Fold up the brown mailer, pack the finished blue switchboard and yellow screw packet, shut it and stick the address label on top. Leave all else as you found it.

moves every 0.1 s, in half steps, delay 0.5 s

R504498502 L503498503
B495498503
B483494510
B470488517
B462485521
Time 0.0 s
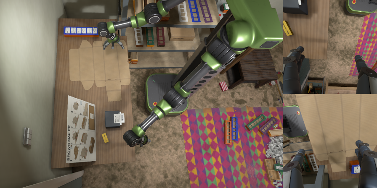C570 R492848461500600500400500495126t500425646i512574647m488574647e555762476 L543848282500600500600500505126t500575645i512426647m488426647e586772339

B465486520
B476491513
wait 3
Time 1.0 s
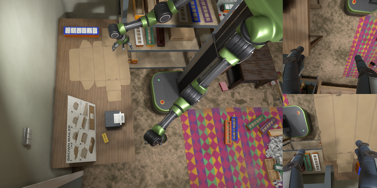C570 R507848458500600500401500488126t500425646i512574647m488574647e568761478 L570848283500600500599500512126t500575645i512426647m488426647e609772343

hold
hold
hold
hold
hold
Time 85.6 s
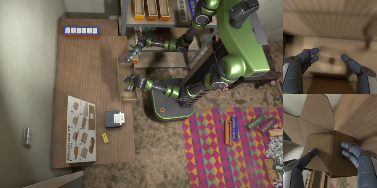C570 R520866443439529426480585549060t500461646i512537646m488539646e634843474 L521886397462592491490506599057t500538645i512464646m488463647e630841368

R484516483563500490500t500506500i500496500m500494500
R490510490538502497500i500497500
Rt500502500
Ri500499500m500497500
R499504499501500499500t500499500m500498500
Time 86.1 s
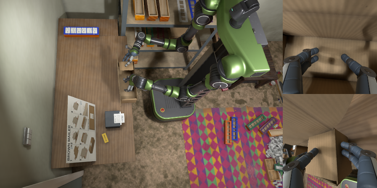C570 R517869438450570449488552584055t500464645i512534646m488538646e629843474 L521886396462592491490505599058t500538646i512464646m488463646e630841367

Ri500501500
hold
R500504497503500500500t500501500i500499500m500497500
R499506499513500502500t500508499i500493499m500492499
R496510501524500502500t500511498i500491498m500490498
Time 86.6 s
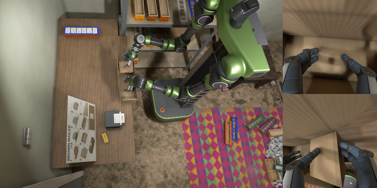C570 R515870437451581467489533594049t500467645i512532647m488535647e627843473 L521886396462592491490505599058t500538646i512464646m488463646e630841367

R494512503534500504500m500490498
R496512504537502504500t500508499i500492499m500490499
R496512504538502505500t500506499i500492499m500491499
R494514505537502504500t500507499
R494518505527500502500t500507499i500494500m500494500
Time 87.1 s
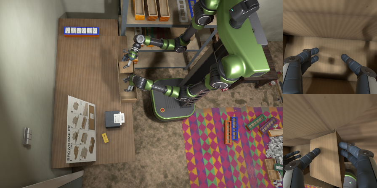C570 R515871437451582470489529595045t500469645i512530646m488533646e627843473 L521886396462592491490505599058t500538646i512464646m488463646e630841367

R494524505516500502500t500508499i500495500
R494528505t500507499i500495500m500496500 Lm500504501
R494528505t500507499i500494499m500495499
R497528506501500501500t500506499i500493499m500494499
R497528506t500506499i500493499m500494499
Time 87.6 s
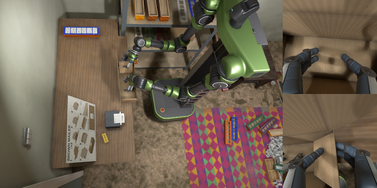C570 R514873439449585491490504599028t500477644i512521645m488522645e626843472 L521886396462592491490505599058t500538646i512464646m488463646e630841367

R497532506t500508498i500493498m500494499
R496536507500500500500t500509498
R497536508t500510497i500493498m500494498
R497532508t500512497i500492498m500493498
Rt500513496 Lt500504500m500503501
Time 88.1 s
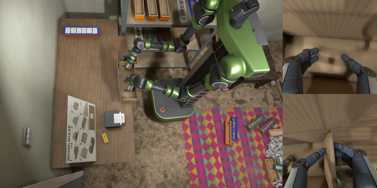C570 R513877440448585495490500599016t500483643i512516645m488516645e626843472 L521886396462592491490505599058t500538646i512464646m488463647e630841367

Rt500514495i500491497m500492497
Lm500502501
Rt500515495i500490497m500491497
Rt500516494 Lt500503501
Rt500517494i500489496m500490497
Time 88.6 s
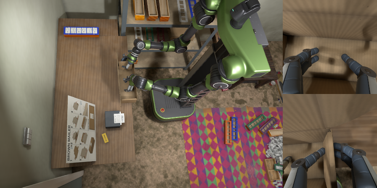C570 R512878440446584494489501599017t500482643i512515645m488515645e626843472 L521886396462592491490505599058t500539646i512464646m488464647e630841368

Lm500502501
R500528506t500518494i500488496m500489497 Lm500502501
hold
hold
hold
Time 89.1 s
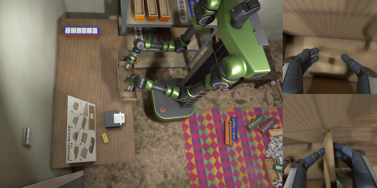C570 R512878441446584494489501599015t500482642i512515645m488515644e626843472 L521886396462592491490506599058t500539645i512464646m488464647e629841368

hold
Lt500503500m500501500
hold
hold
Lt500503501
Lm500502501
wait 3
R500518506
R500508506
R500500506
R498492504t500519493m500489496 Lm500502502
R498492504
R500492503 Lt500503501
hold
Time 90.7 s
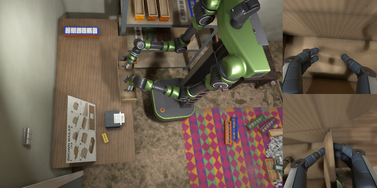C570 R512878441447584494489501599015t500482643i512514645m488514645e626843472 L521886396462592491490505599058t500538645i512464646m488463646e630841368

Ri500487495m500489495
Lm500500501
Lt500501501
hold
Lm500499501
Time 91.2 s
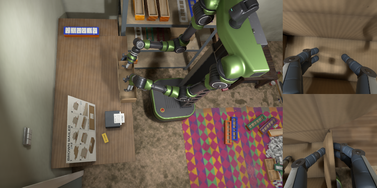C570 R512878441448585494489500599015t500482643i512515645m488514645e626843472 L521886397462592491490506599058t500539646i512464646m488464647e630841368

hold
Rt500519492i500485493m500486494 Lm500499501
Lt500501500
Lm500498501
Rt500517493i500484493m500486494 Lt500500501
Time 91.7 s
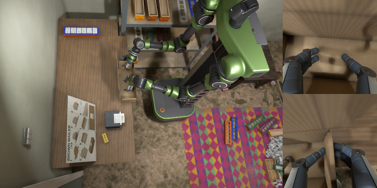C570 R512878441448585495490500599014t500483643i512514645m488514645e626843472 L521886397462592491490505599058t500539646i512464646m488464647e630841368

Lt500500501
Ri500485494m500486494
Rt500513494i500485494
Rt500507497i500491497m500492497 Lt500501500
R502496496t500501500i500499500m500499500
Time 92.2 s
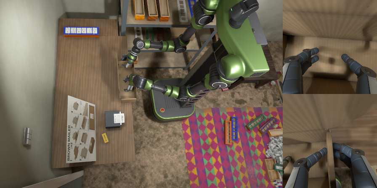C570 R512878442448585495490500599005t500490642i512512645m488512645e626843472 L521886397462592491490506599058t500539646i512464646m488464647e630841368

Rt500499500i500501500m500501500
Rt500498499i500502499m500503499 Lm500498501
Rt500496500i500503499m500503499
Rt500493501i500506500m500506500
Rt500492502i500508500m500507501 Lt500500501
Rt500493502i500506501 Lt500499500m500497501
Rt500495502m500504501
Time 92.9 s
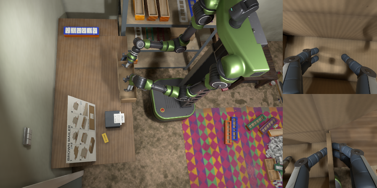C570 R512877442447585495490500599009t500488642i512514646m488514645e626843472 L521886397462592491490506599058t500539645i512464646m488464647e630841368

Rt500496502i500502501
hold
Rm500501501 Lt500499501
hold
hold
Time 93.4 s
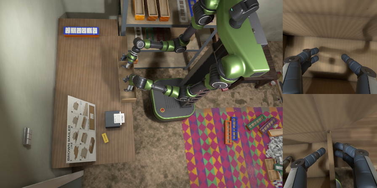C570 R512877442447585495489500599026t500479644i512522646m488521646e626843472 L521886397462592491490505599058t500539645i512464646m488463646e630841368

R501506499
R501516499
R501526499 Lm500497502
R500532497
R500528497
R503520497
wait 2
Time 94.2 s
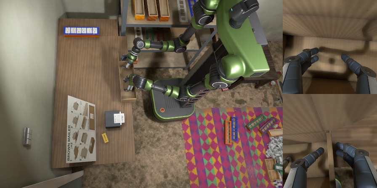C570 R512878442448585495490500599029t500476646i512523646m488523647e626843472 L521886397462592492490505599058t500538646i512464646m488463646e630841368

R500502497
hold
hold
hold
Lt500499500m500496501
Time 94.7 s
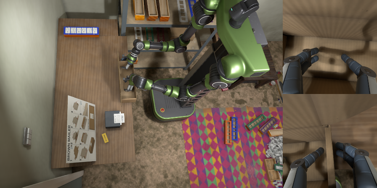C570 R512882442447585495490500599029t500476646i512523646m488523647e627843472 L521886397462592491490506599058t500538646i512464646m488463647e630841368

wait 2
Rt500505500i500495500m500494500
hold
Rt500505500m500494500
Rt500505500i500495500m500494500
Rt500505500i500495500m500494500
Rt500505500m500494500
Rt500505500i500495500m500494500
Rt500505500i500495500m500499499
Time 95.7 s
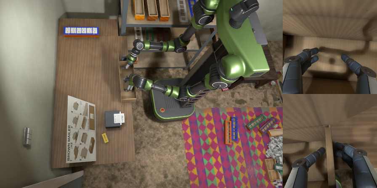C570 R512882442447585495490500599020t500481646i512518646m488518647e626843472 L521886397462592491490506599058t500538645i512464646m488463646e630841368

R502502496t500505500i500499500m500500499
Rt500504498i500497499m500494498
Rt500511494i500490496m500486495
Rt500518489i500483492m500480491
Rt500520488i500481491m500479490
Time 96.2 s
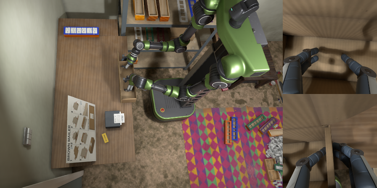C570 R512882442447585495490500599008t500488646i512513647m488513648e626843472 L521886397462592491490506599058t500538645i512464646m488463646e630841368

Rm500479491
Rt500519490
hold
Lt500500501m500497502
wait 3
L503512497
L499502499499500501500
L490500493497500511500
R503498497 L482500487494502525500
L475500482492502535500m500498500
